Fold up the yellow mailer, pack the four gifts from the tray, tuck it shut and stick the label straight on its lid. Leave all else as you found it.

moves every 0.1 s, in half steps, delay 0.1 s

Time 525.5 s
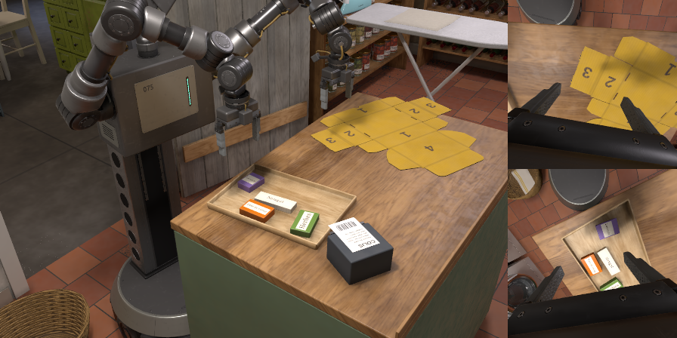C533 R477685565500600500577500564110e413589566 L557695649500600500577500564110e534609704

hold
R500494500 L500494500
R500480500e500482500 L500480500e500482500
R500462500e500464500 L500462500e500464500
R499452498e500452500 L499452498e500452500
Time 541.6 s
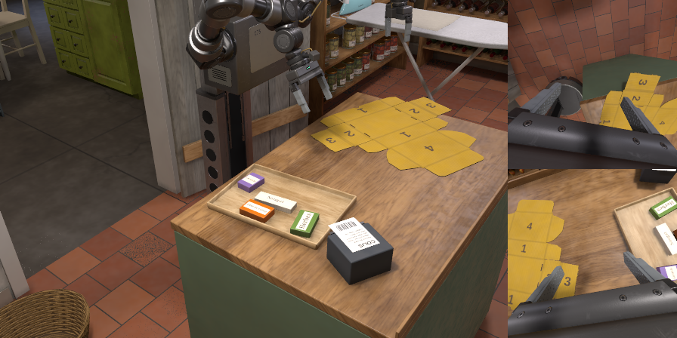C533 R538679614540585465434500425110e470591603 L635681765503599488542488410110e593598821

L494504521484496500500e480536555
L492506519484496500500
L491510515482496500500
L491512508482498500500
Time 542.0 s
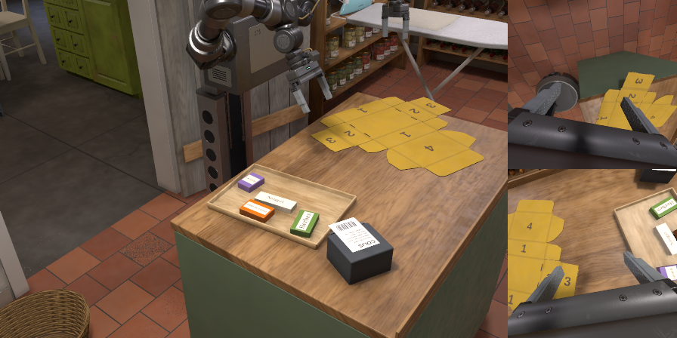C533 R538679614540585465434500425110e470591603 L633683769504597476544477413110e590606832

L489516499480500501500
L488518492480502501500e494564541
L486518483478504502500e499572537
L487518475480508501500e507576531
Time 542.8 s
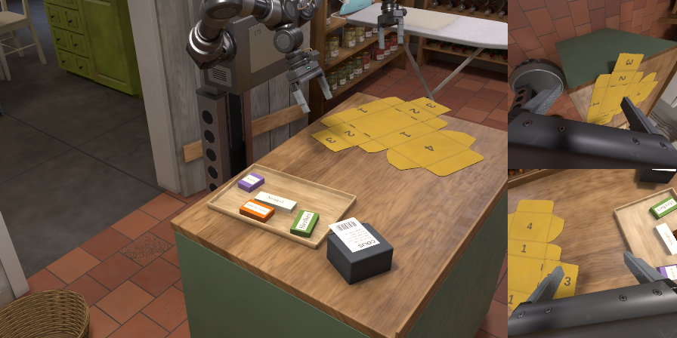C533 R538679614540585465434500425110e470591603 L628689758499586449536452420110e591635844

L480502431481520495500e533566486
L480496428482522494500e538558477
L479490424484524493500e543550467
L474482421484526490500
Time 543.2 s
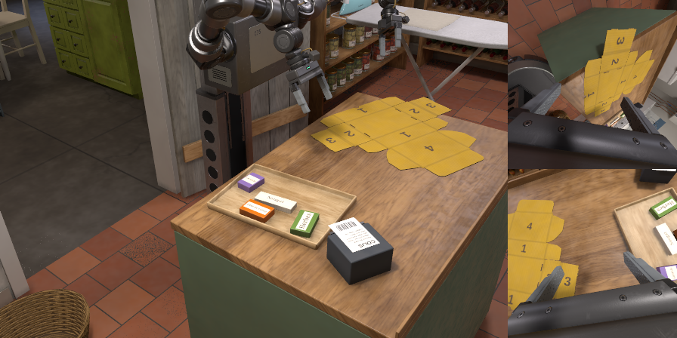C533 R538679614540585465434500425110e470591603 L624688744494579439522441422110e599647840

L472478422486528489500
Re499500498 L471472423489528486500e548520451
L471470426490528485500e545506448
L469462424492530481500e546490442
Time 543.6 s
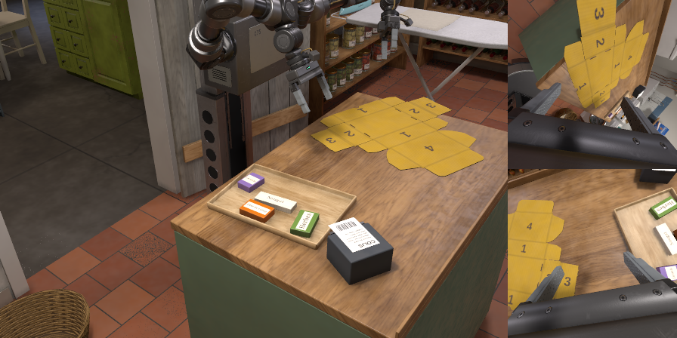C533 R538679614540585465434500425110e470591603 L618684729489574434502434425110e608651831

L466460427494530479500e543482439
L468462438497528477500e539476443
L467460444498526476500e533464442
L469458453501524476500e530456445
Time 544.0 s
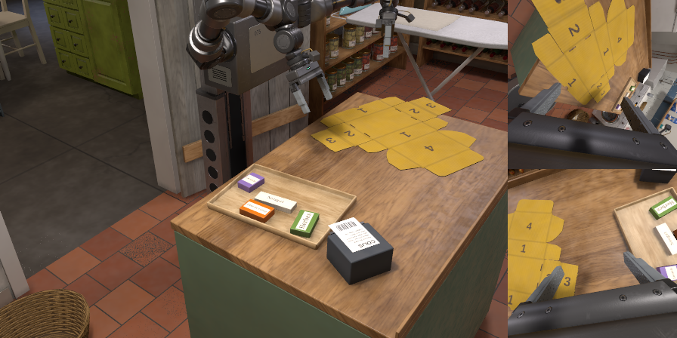C533 R538679613540585465434500425110e470591603 L612676715487575435476434429110e616646818

L471460459501522476500e521448450
L475462463503522475500e516444456
L478464469501520473500e508444460
L480466475504518473500e504440461
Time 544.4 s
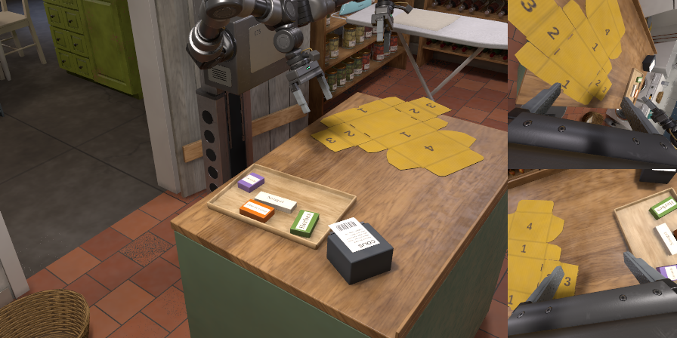C533 R538679613540585465434500425110e470591603 L606668708491578438454441433110e620635809

L482468481504514473500e498438466
L485468484505512475500e495438468
L487470487505512475500e491440474
L491472489505510478500e488444476
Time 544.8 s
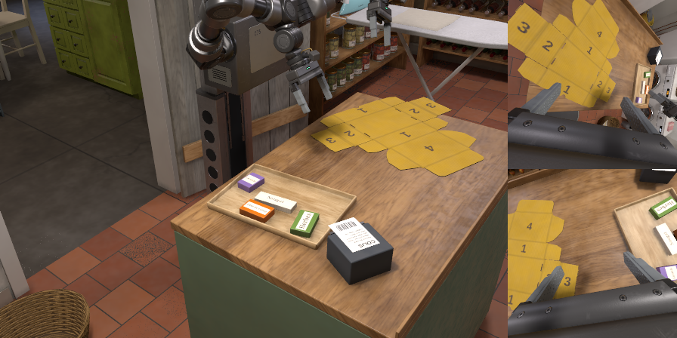C533 R538679613540585465434500425110e470591603 L603662704500581441438453437110e619623802

L495474494505508478500e486446483
L495478497505506481500e485452484
L496480498505504481500e484456487
L497482500505504483500e484462490
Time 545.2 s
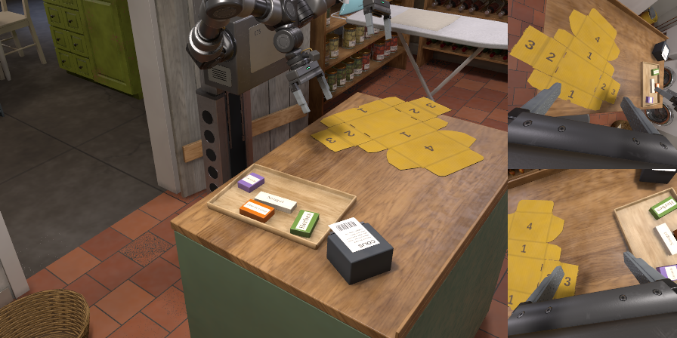C533 R538679614540585465434500425110e470591603 L602657703509582444429465438110e616613799

L498482501504504486500e485466494
L498486501502502490500e487474497
L500490500501502492500e489480496
L500494500502500493500
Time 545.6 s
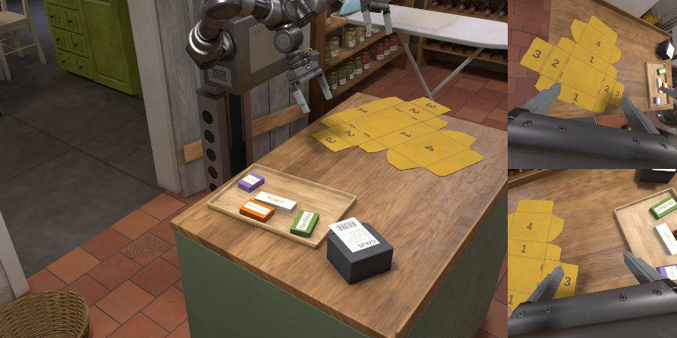C533 R538679613540585465434500425110e470591603 L602654703514582445426472439110e613607798

L500494500502500496500
hold
hold
hold
R518518506507506505486 L531530488508504501486
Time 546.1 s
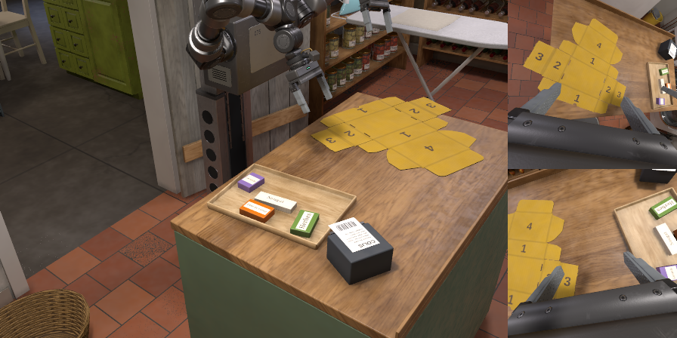C533 R538679613540585465434500425110e470591603 L602654703516583446425474439110e613606798

R534534511512510511472 L561560473517508502472
R549546512516512513500 L583580466521508504500
R551546512516512513471 L587578465521508504460e525524446
R545542515516512513500 L580576468521508504471e520518440
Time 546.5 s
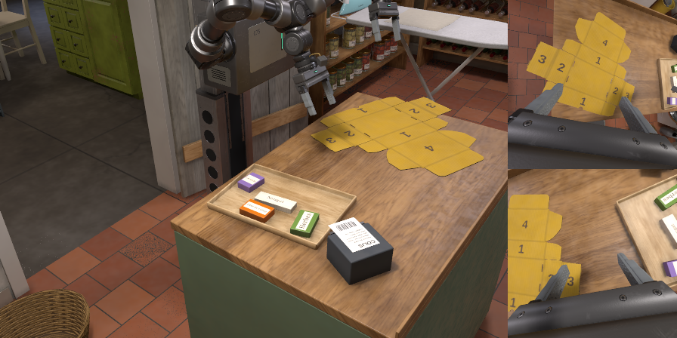C533 R545686615532590470429501430076e482595604 L614665698512588455423480440089e618611788

R541540518516510513485 L576572469521508504472
R541540518517510512500 L577572468521508504500
R544542516517512512486 L580574466523508502485
R548544515516512513500 L583578466523508502500
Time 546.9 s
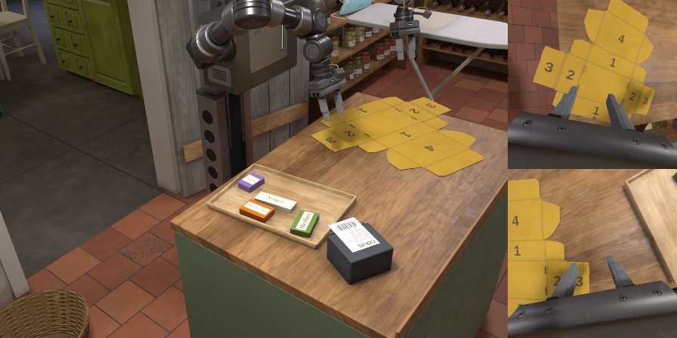C533 R553694619521595478423502436047e494602606 L630680692507595468420486442047e622615773

R545542515514512511485 L582574467520508502485
R542540517514512511500e554534518 L580572468520508502500
R542540517514512511485e553534521 L580572468521508501485
R544540516516510513500 L579572467523508502500
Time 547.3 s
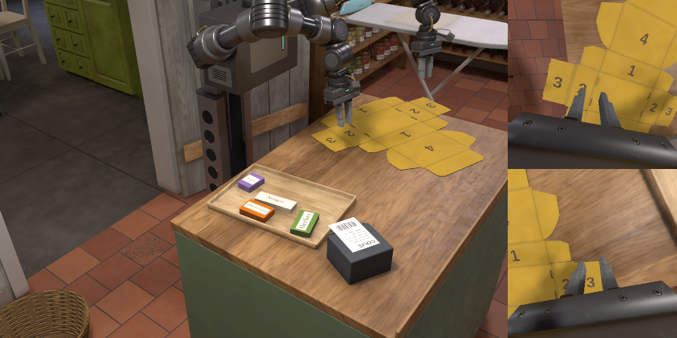C533 R563703622511599487418502443019e505610609 L646695685503598482416492446019e622621751

R545542515517510512488 L577574468521508504488e468544353
R540544514514510511500 L571574470518508503500e457560352
R533546512512510508500 L562568475516506500500e450582360
R524562511507506505500 L540574480510504497500e459594396
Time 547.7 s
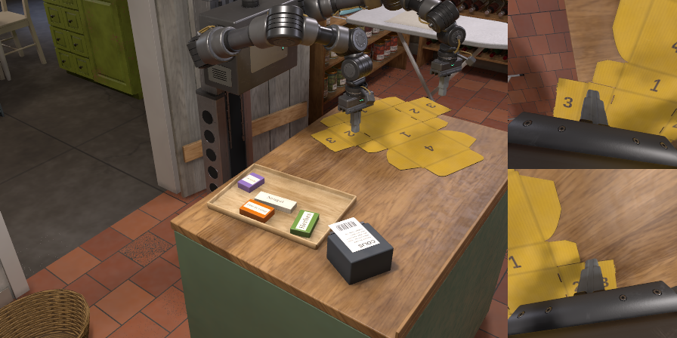C533 R571712625501600498414500449000e515619614 L661711680499600496414497450000e614633722

R513586507 L514588486505504496500
R507590505500500500500 L499592493
R505570503 L497572497
R504536502 L497538497
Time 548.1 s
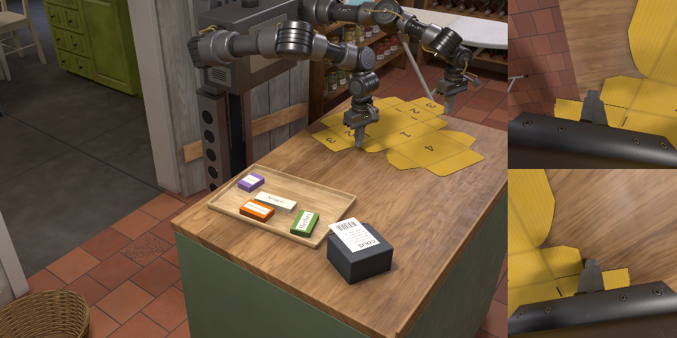C533 R574728626500600500413500451000e520631614 L664728678500600500413500451000e612647716

R498514501
R498508501
hold
hold
R504506505 L492504496
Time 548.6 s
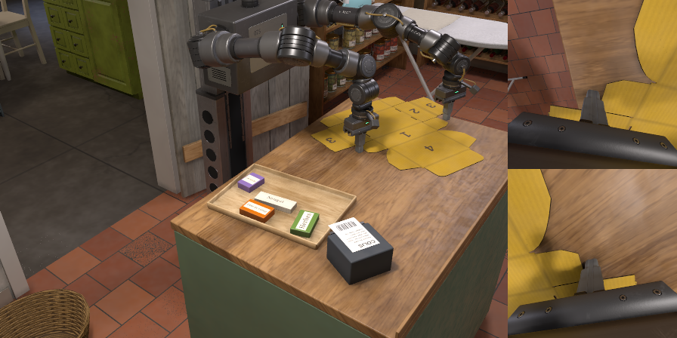C533 R575730626500600500413500451000e521632614 L664730677501600500413500451000e613648716

R509504511 L485502494
R516504513 L482502491
R519504513 L485502491
R513504510 L491502495
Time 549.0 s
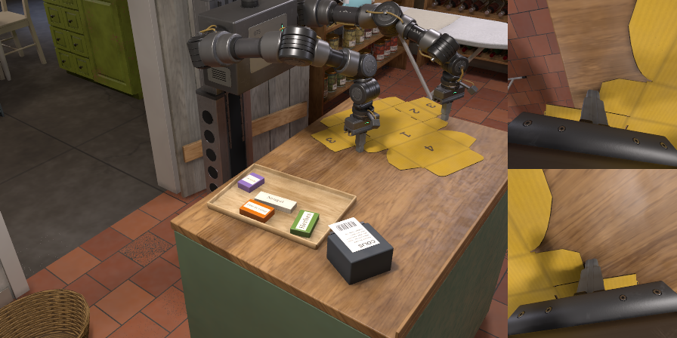C533 R576730627500600500413499451000e522632616 L662730676501600500413501451000e613646717

R508504504 L492502496500498503500
R507502484502494499500 L484500490500494503500
R506502459502488499500 L473500483500490503500
R504502435500484497500 L459500474498486501500
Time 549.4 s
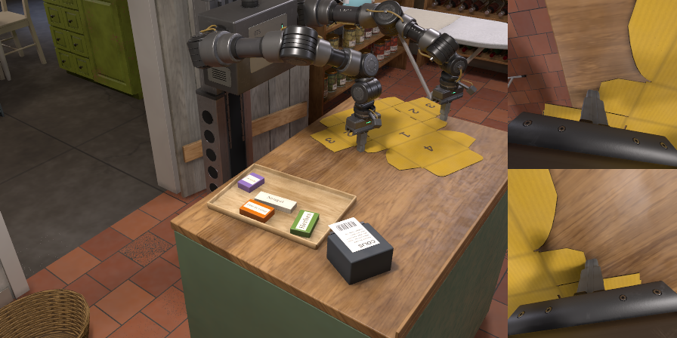C533 R576730626498600499414498449000e522632616 L660730676501600500414501448000e613646717

R501502422502480496500 L449500469500482503500
R499502413502478496500e481510474 L440500464498478504500
R498502409500478497500e483522473 L437500461498476504500
R500502415500478497500e485528476 L438500462498478504500
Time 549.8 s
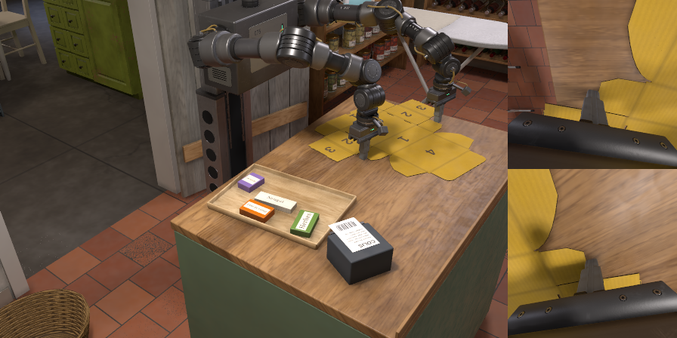C533 R575730610499600500422499437000e519634611 L652730671501600500422501437000e614644719

R503502428500478497500e493528485 L442500470498480504500
R503502438500480497500e501522494 L447500473497484503500
R504502448499484498500e504522499 L454500475497486503500
R504502471e502514499 L469502481
